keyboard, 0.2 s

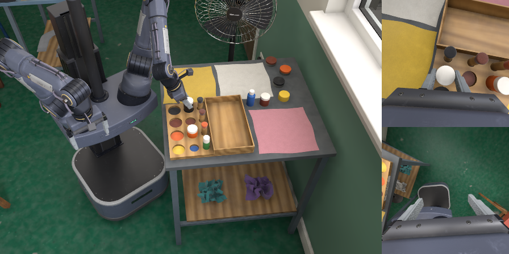R -363 1022 828, 0 100 0, -80 0 -60, 110. L -21 1175 1154, 45 89 10, 21 0 -98, 43. Base. Camera 1238, -1 76 65, 100 1 0

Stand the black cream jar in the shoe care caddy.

L> f2 s1 x4
